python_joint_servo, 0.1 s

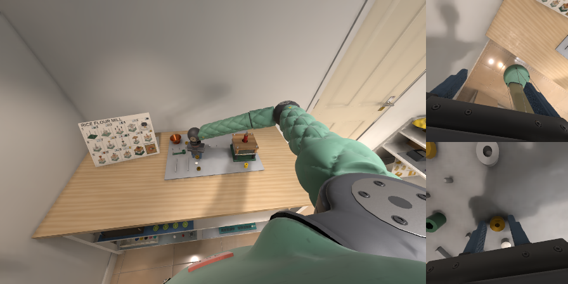R joints 70 42 -102 93 -108 66 -89, 757 -217 28, 0 0 -100, -56 -83 0, 42. L joints -2 112 14 112 115 -92 26, 588 557 633, 0 0 -100, 0 -100 0, 110. Torso joints 910. Base. Head -26 45. Camera 136 -33 811, 63 -32 -71, -44 -90 1
right.servo_j([1.229, 0.735, -1.777, 1.631, -1.878, 1.153, -1.556])
right.gripper.move(0.042)
left.servo_j([-0.027, 1.962, 0.240, 1.957, 2.008, -1.602, 0.447])
left.gripper.move(0.110)
torso.move(0.910)
base.move(0.000, 0.000, 0.000)
head.move(-0.457, 0.779)

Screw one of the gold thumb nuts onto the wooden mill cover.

right.servo_j([1.229, 0.735, -1.777, 1.630, -1.877, 1.154, -1.557])
right.gripper.move(0.008)
